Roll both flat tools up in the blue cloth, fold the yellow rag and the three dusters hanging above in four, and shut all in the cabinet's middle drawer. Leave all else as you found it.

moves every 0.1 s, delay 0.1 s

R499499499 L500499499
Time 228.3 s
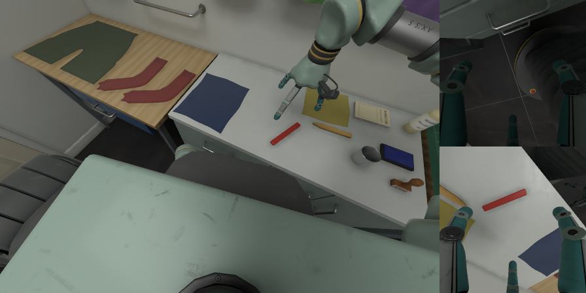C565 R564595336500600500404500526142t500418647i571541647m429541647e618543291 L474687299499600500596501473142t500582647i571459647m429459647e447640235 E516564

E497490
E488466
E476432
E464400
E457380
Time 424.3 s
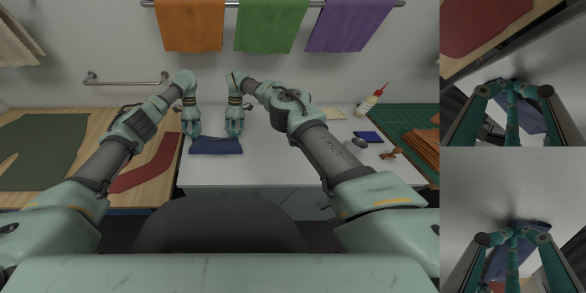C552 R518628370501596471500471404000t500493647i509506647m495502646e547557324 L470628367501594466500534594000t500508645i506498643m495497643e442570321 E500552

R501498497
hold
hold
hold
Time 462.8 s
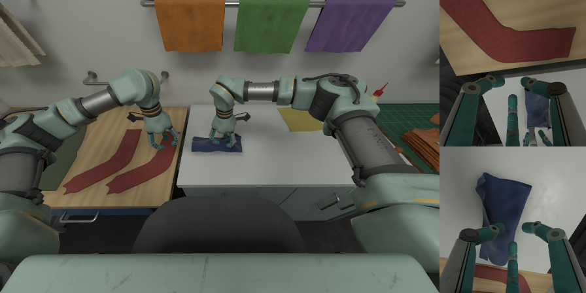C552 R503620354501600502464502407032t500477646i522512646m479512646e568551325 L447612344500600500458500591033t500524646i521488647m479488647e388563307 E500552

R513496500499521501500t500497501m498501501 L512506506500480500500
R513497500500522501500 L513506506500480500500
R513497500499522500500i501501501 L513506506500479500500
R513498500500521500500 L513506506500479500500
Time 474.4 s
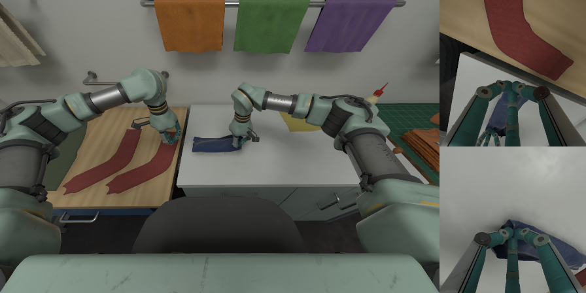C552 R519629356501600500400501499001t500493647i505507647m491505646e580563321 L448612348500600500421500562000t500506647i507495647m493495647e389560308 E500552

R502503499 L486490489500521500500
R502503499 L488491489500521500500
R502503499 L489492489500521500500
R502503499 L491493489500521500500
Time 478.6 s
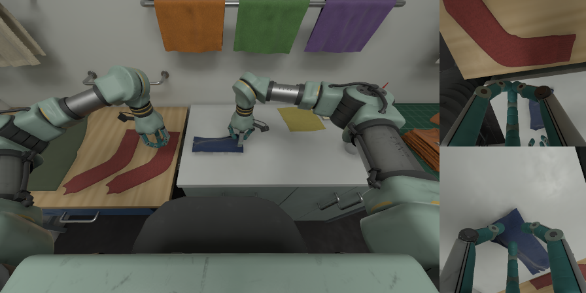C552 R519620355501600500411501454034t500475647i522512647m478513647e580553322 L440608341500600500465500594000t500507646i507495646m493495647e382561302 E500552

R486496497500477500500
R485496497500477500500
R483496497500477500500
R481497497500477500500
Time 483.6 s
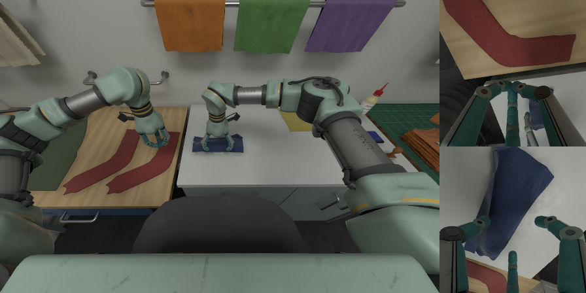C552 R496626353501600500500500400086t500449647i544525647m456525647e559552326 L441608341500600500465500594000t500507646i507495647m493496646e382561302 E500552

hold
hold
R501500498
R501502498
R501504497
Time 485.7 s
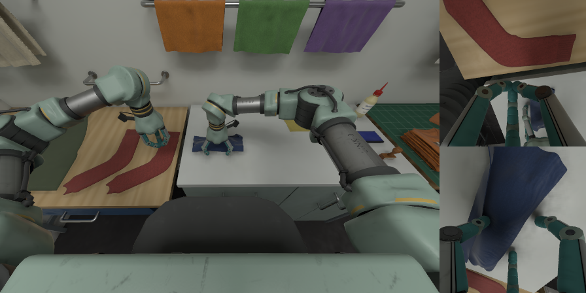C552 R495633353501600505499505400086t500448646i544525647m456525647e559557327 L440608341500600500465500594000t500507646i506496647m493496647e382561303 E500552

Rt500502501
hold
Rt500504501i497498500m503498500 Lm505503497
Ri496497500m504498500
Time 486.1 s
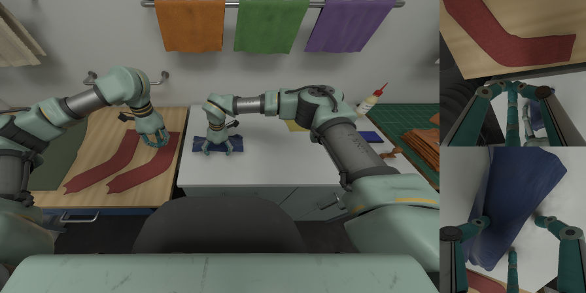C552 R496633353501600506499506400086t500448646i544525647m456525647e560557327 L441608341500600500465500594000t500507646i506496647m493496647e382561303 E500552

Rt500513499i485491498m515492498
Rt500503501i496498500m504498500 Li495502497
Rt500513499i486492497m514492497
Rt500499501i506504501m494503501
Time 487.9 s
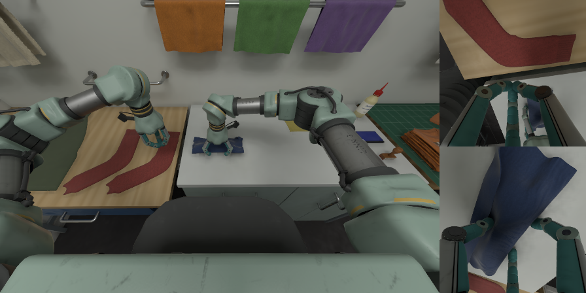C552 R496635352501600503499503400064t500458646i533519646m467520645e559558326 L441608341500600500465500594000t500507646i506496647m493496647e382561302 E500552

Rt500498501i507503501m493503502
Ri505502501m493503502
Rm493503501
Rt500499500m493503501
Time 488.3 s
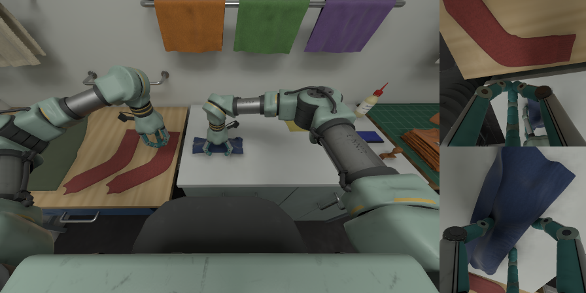C552 R496634352501600503499503400072t500455647i539523647m463521647e559558326 L441608341500600500465500594000t500507646i506496647m493496647e382561302 E500552

Rt500500499i502501500m493503501
Rm494503501
hold
Rt500502499i499500500m498501499
Rt500504500i496498500m503498500 Li495503497
Rt500508499i490494498m510494498
Rt500512498i484491497m517491497
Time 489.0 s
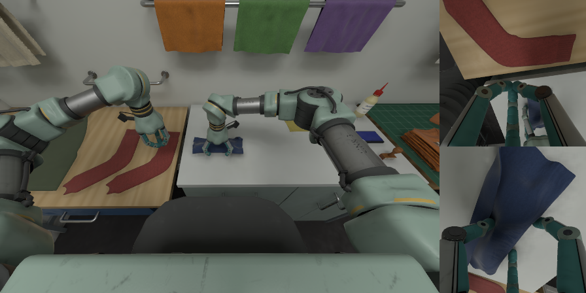C552 R496634352501600502499502400069t500459646i537521646m463521646e559558326 L440608341500600500465500594000t500507646i507496647m493496647e382561302 E500552

Rt500510497m514492497
Rt500508497i493495499m508494498
Rt500507497i497496499m503496498
Rt500505498i500497500m501497499
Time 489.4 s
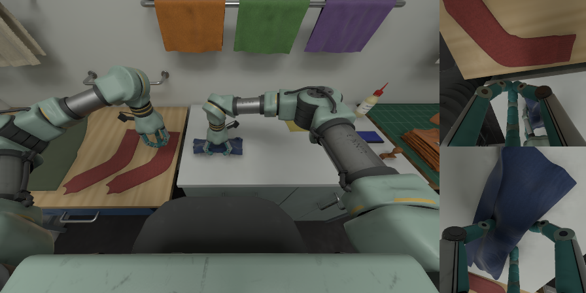C552 R496634352501600503499503400054t500463644i529519645m472518644e559558326 L441608341500600500465500594000t500507646i507496647m493496647e382561302 E500552

Rt500501499i503499500m497500499
Rt500498500i504502501m496501500
Rt500497500i505502501m496502500
Ri505502501m496502500
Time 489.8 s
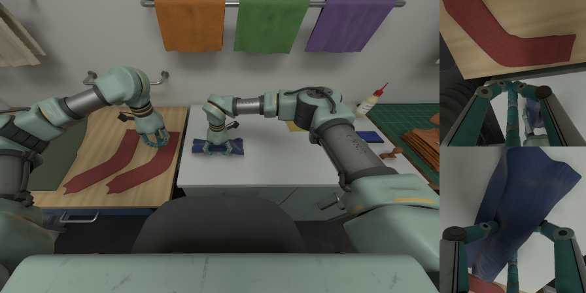C552 R496635352501600503499503400055t500463643i530518645m470518643e559558326 L441608341500600500465500594000t500507646i507496647m493496647e382561302 E500552

Rt500498500i505502501
Ri504502501
R501500499t500499500m498501500
R501500499499500500500i503502501
R501501499t500499500
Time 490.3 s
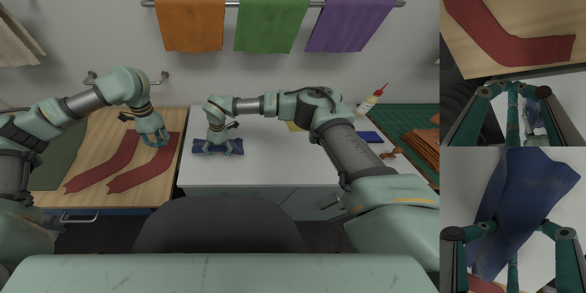C552 R496635352501600503499503400062t500461643i533519645m466520644e559558326 L441608341500600500465500594000t500507646i507496647m493496647e382561302 E500552

R501501499498500501500
hold
hold
R501501498500500500500t500500499i503501500m500500499
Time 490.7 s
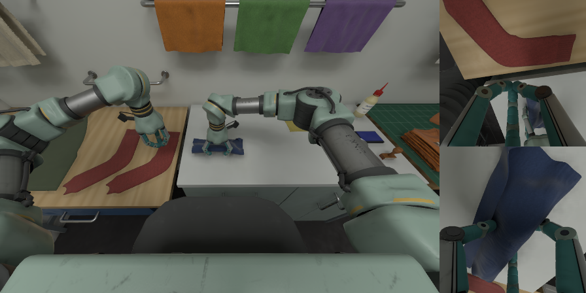C552 R496635352501600501499501400063t500460643i534520646m465520644e559558326 L441608341500600500465500594000t500507646i507496647m493496647e382561302 E500552

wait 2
Ri502502500
hold
Rt500501500
Rt500504499i497499500m505497499
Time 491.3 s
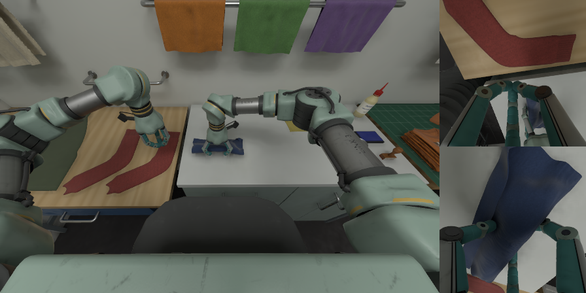C552 R496635352501600501499501400063t500461642i534519644m466520643e559558326 L441608341500600500465500594000t500507646i507496647m493496647e382561302 E500552

R501501499t500508498i492495498m510494497 Li495502498
R501502499t500511496i487493496m514492495
R501503499t500508497m510494496
Rt500503498i495497498m504498498
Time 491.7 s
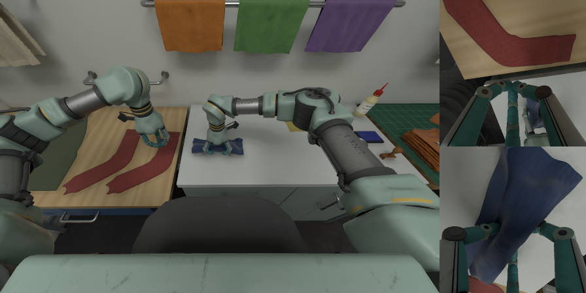C552 R496636352501600501499501400042t500470639i525514642m477514639e559559326 L441608341500600500465500594000t500507646i507496647m493496647e382561302 E500552

Ri499500497m500500497
Rt500501496i501500494m499500494
Rt500500494i503502495m497501495
Ri504502498m496502498
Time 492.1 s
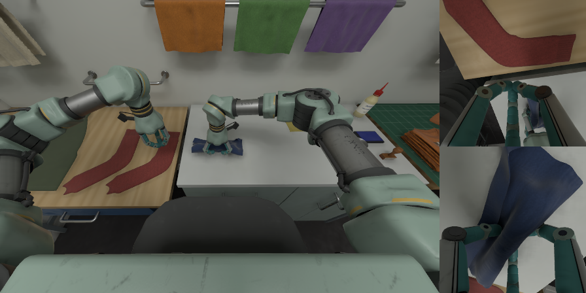C552 R496636352501600501499501400038t500471634i523514636m478513633e559559326 L441608341500600500465500594000t500507646i507496647m493496647e382561302 E500552

Rt500503497i501500495m500500498
Ri500500496m501500499
Rt500502500
R501498499t500502500i499499499m501499500
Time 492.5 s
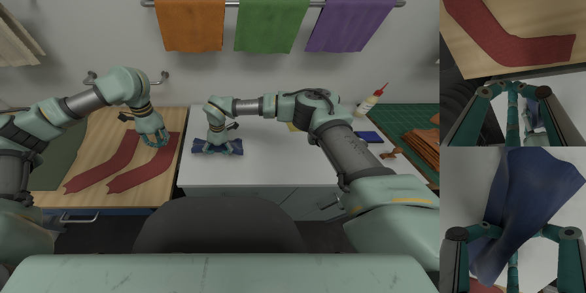C552 R496636352501600501499501400039t500473632i524515632m477514632e559559326 L441608340500600500465500594000t500507646i507496647m493496647e382561302 E500552

R502498499i499499500
Rt500502500
Li495503497
Rt500501500
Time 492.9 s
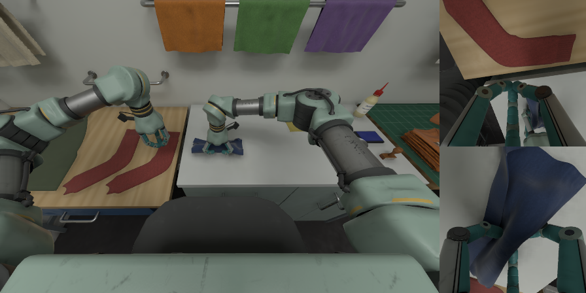C552 R496636352501600501499501400038t500474632i524514632m477514632e559559326 L441608340500600500465500594000t500507646i507496647m493496647e382561302 E500552

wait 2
R501499499i500499500
R501500499t500498501i502501501m498501501
R501501499t500494502i505502503m494503503
Rt500492503i506503504m493504504
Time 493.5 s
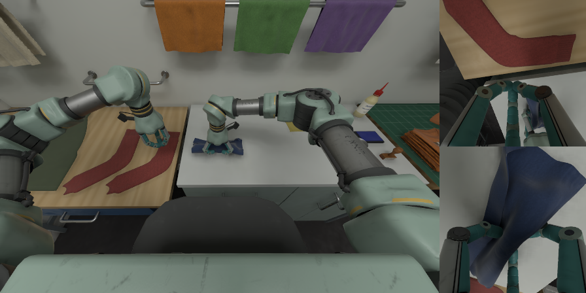C552 R496636352501600501499501400039t500473633i524515632m477514632e559559326 L441608341500600500465500594000t500507646i506496647m493496647e382561302 E500552

R500501499
hold
hold
R501499499
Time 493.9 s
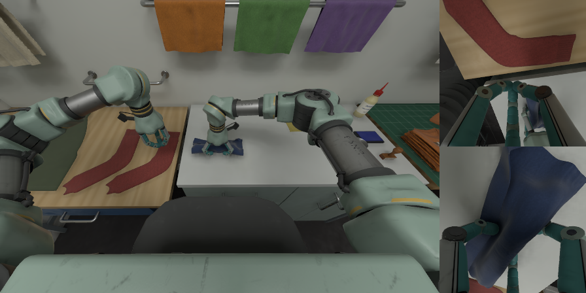C552 R496637352501600501499501400053t500466636i530517636m470517636e559560326 L441608341500600500465500594000t500507646i506496647m493496647e382561302 E500552

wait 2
Rt500502497i499499498m501499498
R501500499t500505497i495497498m504497498
R501501499t500508496i490494496m509494496
Rt500508497i488493496m511493496
Rt500509496i490494492m510494492
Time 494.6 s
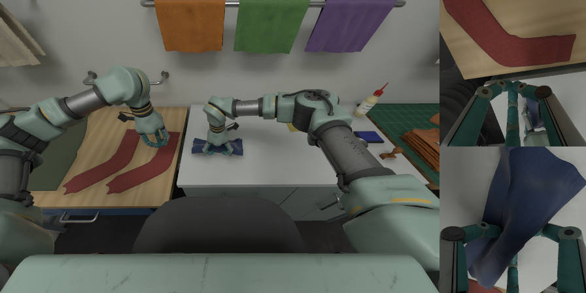C552 R496638352501600501499501400038t500472632i522513633m477513633e559560326 L441608341500600500465500594000t500507646i506496647m493496647e382561302 E500552

R501500498t500506498i495497496m505497496 Li495502497
Rt500505499i500498499m500499499
Rt500506499i500498501m500498501
Ri501498501m499499501
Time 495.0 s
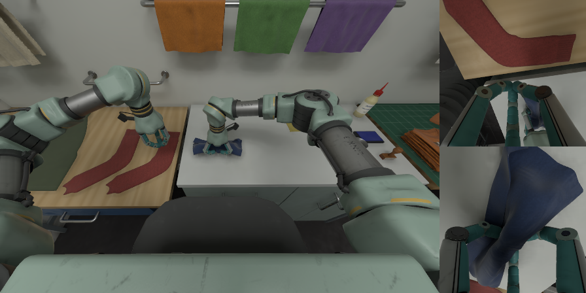C552 R496638352501600501499501400034t500473632i519514631m481513631e559560326 L441608341500600500465500594000t500507646i506496647m493496647e382561302 E500552

Rt500505500m499499501
Rt500504499i502498500
Rm498499500
Rt500503499i502498500
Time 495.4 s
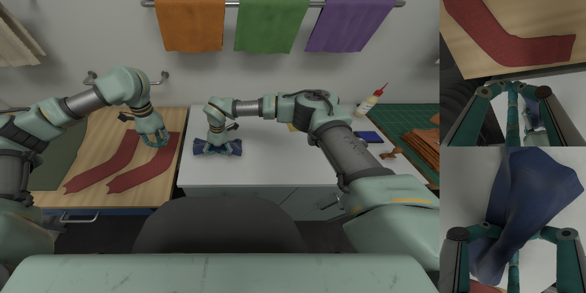C552 R496637352501600501499501400035t500474633i521514632m479514632e559560326 L441608341500600500465500594000t500507646i506496647m493496647e382561302 E500552

Rm499499500
Ri500498500m500498500
Rt500506499i497496499m503496499
Rt500508497i494494496m506494496
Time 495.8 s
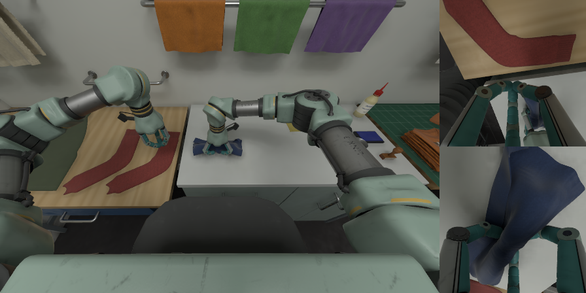C552 R496638352501600501499501400036t500474633i521514632m479514632e559560326 L441608341500600500465500594000t500507646i506496647m493496647e382561302 E500552

Rt500509496i492493495m508493495
Rm507494496
Ri495494497
hold
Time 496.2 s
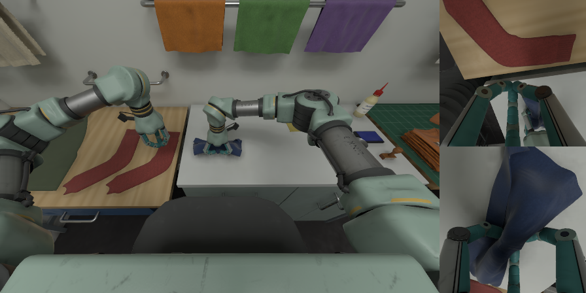C552 R496637352501600501499501400030t500474633i517514630m483513630e559560326 L441608341500600500465500594000t500507646i506496647m493496647e382561302 E500552

R501501499t500509496
hold
Ri496493498m504494498
Rt500509497
hold
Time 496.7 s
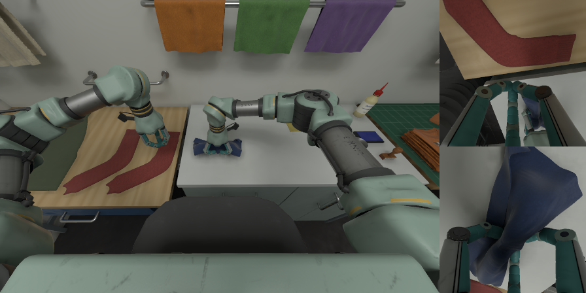C552 R496638352501600501499501400030t500475632i516514630m484513630e559560326 L441608341500600500465500594000t500507646i506496647m493496647e382561302 E500552

Rt500510496
hold
Ri496493497
R501500498
R501498498
R501496498
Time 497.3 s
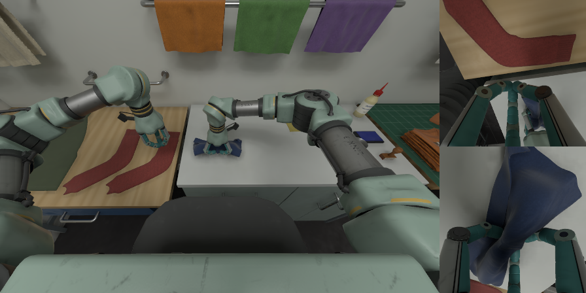C552 R496637352501600501499501400029t500474633i516514630m484513630e559560326 L441608341500600500465500594000t500507646i506496647m493496647e382561302 E500552

R501493499
R501490499t500510496
R501488499
R501488499t500510496i498494498
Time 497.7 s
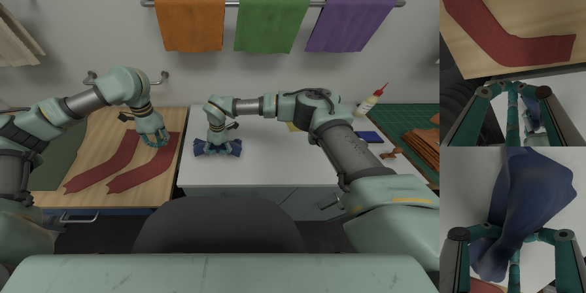C552 R496635352501600501499501400028t500474634i515514630m485513630e559558326 L441608341500600500465500594000t500507646i506496647m493496647e382561302 E500552

R501488499m502495499
R501488499t500509496i499495499m501495499
R501488499i500495499m500496499
R501489499t500508497i500495500m500496500
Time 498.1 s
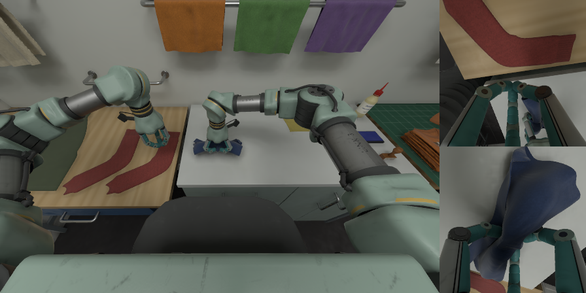C552 R496632352501600501499501400028t500474634i515514631m485513631e559556326 L441608341500600500465500594000t500507646i506496647m493496647e382561302 E500552

R501490499i501496500m499497500
R501492499t500507497
Ri502496500m498497500
Rt500506497
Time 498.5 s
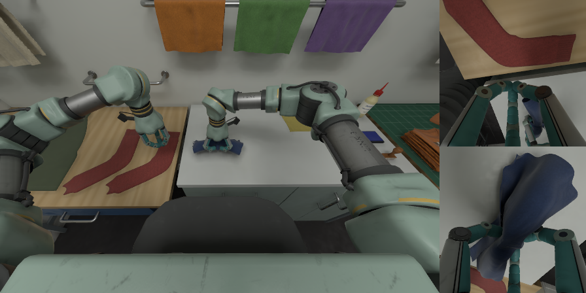C552 R496630352501600501499501400029t500474635i516514631m484513631e560555326 L441608340500600500465500594000t500507646i506496647m493496647e382561302 E500552

hold
Ri502497500m498497500
hold
Ri501496500m499497500
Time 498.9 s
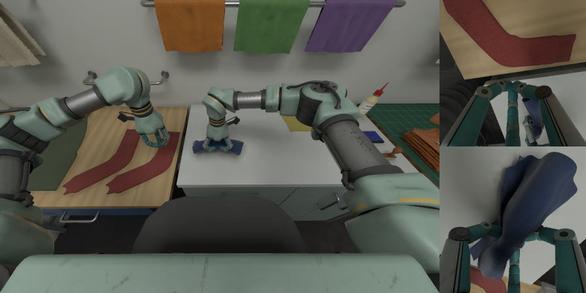C552 R496630352501600501499501400031t500474635i517514632m483514631e560555326 L441608340500600500465500594000t500507646i506496647m493496647e382561302 E500552

Rt500507497i500496500m501496500
Rt500508496i499495499m501496499
hold
hold
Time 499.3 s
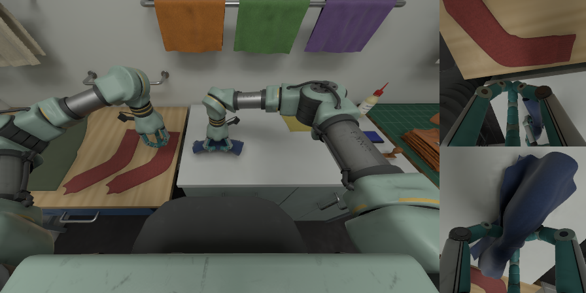C552 R496630352501600501499501400031t500475635i517514632m483514632e560555326 L441608340500600500465500594000t500507646i506496647m493496647e382561302 E500552

Rt500507497i499496499
hold
Ri500496499
R501495498m500496499 Li495503497
R501491498
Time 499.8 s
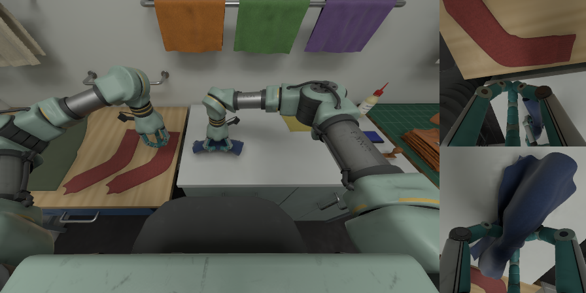C552 R496630352501600501499501400031t500475635i517514632m483514632e560555326 L441608340500600500465500594000t500507646i506496647m493496647e382561302 E500552

R501484497
R500479496
R500477495
R500477493
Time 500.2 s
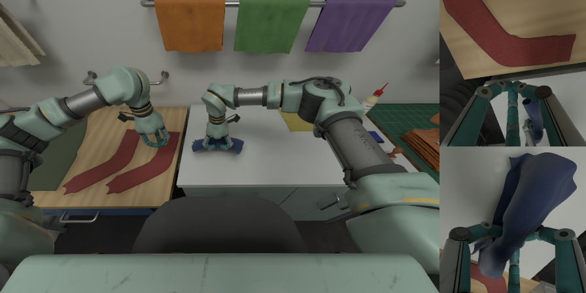C552 R496625351501600501499501400031t500475635i517514632m483514632e560552326 L441608340500600500465500594000t500507646i507496647m493496647e382561302 E500552

R501480491
R501483490
R500486488
R499488486
